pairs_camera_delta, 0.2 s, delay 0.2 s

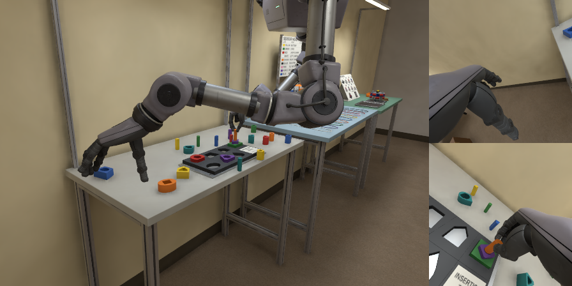R 106 -69 1464, -8 94 33, -81 -26 54, 5, tips 15 37 124, 21 58 125, 5 56 125, -12 43 56, -28 40 50. L -213 65 652, -14 95 27, 98 16 -7, 96, tips 15 12 123, 26 -105 124, 5 -106 125, -16 -106 122, -40 -102 103. Base. Camera 1340, 2 -95 -31

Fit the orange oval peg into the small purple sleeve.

R: position x=+0 y=+10 z=+3 rotation rx=-0.1 ry=+0.0 rz=+0.0 grip=-5 thumb thumb_x=+3 thumb_y=+26 thumb_z=-12 index index_x=-1 index_y=-15 index_z=-6 middle middle_x=+0 middle_y=-13 middle_z=-7 ring ring_x=+0 ring_y=+0 ring_z=+0 little little_x=+0 little_y=+0 little_z=+0 | L: position x=+0 y=+0 z=+0 | base forward=+0 left=+0 turn_left=+0.0
